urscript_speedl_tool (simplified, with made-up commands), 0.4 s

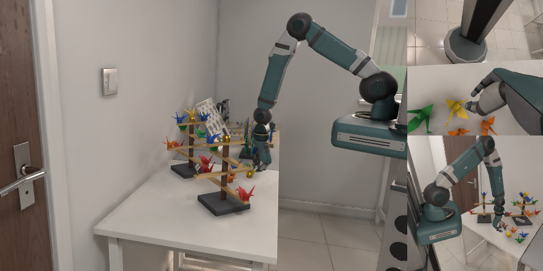R 242 439 1282, -29 80 53, 38 60 -70, 6, tips 15 32 125, 16 62 125, 7 44 74. Base. Camera 506, 1 23 97, 100 -3 0

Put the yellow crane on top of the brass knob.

speedl(in_tool([0.003, 0.012, 0.070, 0.00, 0.04, 0.04]), a=5)
rq_move(239)
set_thumb([0.000, 0.000, 0.000])
set_index([0.000, 0.000, 0.000])
set_middle([0.000, 0.000, 0.000])
set_base([0.000, 0.000, 0.000])
